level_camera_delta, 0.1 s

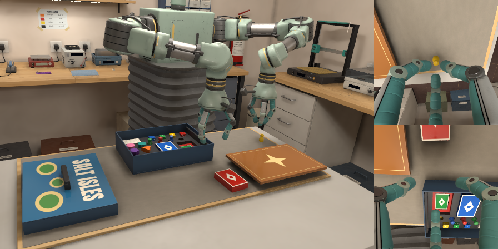R 98 386 933, -1 100 0, -100 -1 2, 74, tips 0 -45 146, 39 23 147, -39 22 146. L 305 404 1143, 0 100 -1, -77 0 64, 19, tips 0 17 147, 15 -8 147, -15 -9 146. Base. Camera 501, 2 36 93, 100 -6 0

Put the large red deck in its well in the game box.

R533516443499498499501t500500500i500500500m500500500 L518531507499511499499i500500500m501500500 B500500500
